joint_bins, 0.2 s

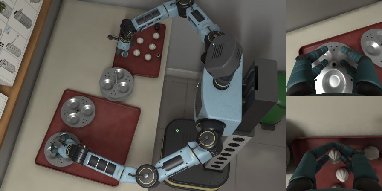R joints 77 62 -91 94 -103 69 -55, 529 -329 779, 19 0 -98, -1 -100 0, 0, tips 19 -7 130, 19 7 130, -19 23 131, -19 -22 131. L joints 69 39 -76 56 -88 35 -111, 729 247 817, 65 -36 -67, -48 -88 0, 28, tips 19 22 131, 19 -22 131, -19 -23 131, -19 23 131. Torso joints 609. Base. Camera 305 699 2390, 4 -44 -90, -99 -14 3

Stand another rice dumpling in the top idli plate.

138 124 134 138 127 148 169 0 128 128 128 128 128 128 128 128 128 128 128 128 128 128 128 128 128 128 128 64 128 128 128 128 128 128 128 128 128 128 128 128 128 128 128 128
